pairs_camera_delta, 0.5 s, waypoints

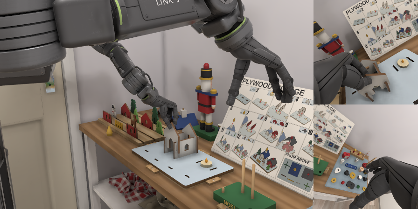R 182 -12 622, 3 96 27, 98 -9 19, 81, tips 13 -10 103, 18 89 104, 3 90 105, -11 90 102, -24 88 86. L 52 73 1189, 21 98 7, -84 22 -50, 0, tips 11 -32 104, 15 -44 105, 5 -44 105, -9 -36 47, -18 -35 43. Base. Camera 1280, -4 -96 -27

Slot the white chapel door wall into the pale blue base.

R: position x=+0 y=+0 z=+0 | L: position x=+1 y=+20 z=+6 rotation rx=+0.0 ry=-0.1 rz=+0.1 thumb thumb_x=+2 thumb_y=-29 thumb_z=-15 index index_x=+2 index_y=+15 index_z=-7 middle middle_x=-2 middle_y=+16 middle_z=-10 ring ring_x=+0 ring_y=+0 ring_z=+0 little little_x=+0 little_y=+0 little_z=+0 | base forward=+0 left=+0 turn_left=+0.0
